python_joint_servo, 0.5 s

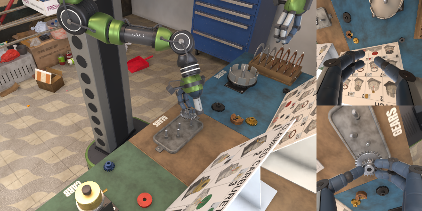R joints -17 -10 97 -34 -63 -121, 440 -167 80, 0 0 -100, -84 54 0, 18, tips 0 -17 129, 12 18 131, -12 18 131. L joints -7 24 87 -21 -94 -112, 636 156 263, 1 -29 -96, 45 86 -26, 18, tips 0 18 145, 12 -17 146, -12 -17 146. Torso joints 814. Base. Camera 686 -754 656, -40 64 -66, 85 53 -1
right.servo_j([-0.303, -0.173, 1.687, -0.591, -1.095, -2.107])
right.gripper.move(0.018)
right.move_thumb(0.000, -0.017, 0.129)
right.move_index(0.012, 0.018, 0.131)
right.move_middle(-0.012, 0.018, 0.131)
left.servo_j([-0.115, 0.424, 1.510, -0.367, -1.646, -1.951])
left.gripper.move(0.018)
left.move_thumb(0.000, 0.018, 0.145)
left.move_index(0.012, -0.017, 0.146)
left.move_middle(-0.012, -0.017, 0.146)
torso.move(0.814)
base.move(0.000, 0.000, 0.000)

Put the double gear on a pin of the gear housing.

right.servo_j([-0.257, -0.212, 1.702, -0.579, -1.049, -2.134])
right.gripper.move(0.003)
right.move_thumb(0.000, 0.000, 0.117)
right.move_index(0.012, 0.003, 0.123)
right.move_middle(-0.012, 0.003, 0.123)
left.move_index(0.012, -0.017, 0.147)
left.move_middle(-0.012, -0.017, 0.147)
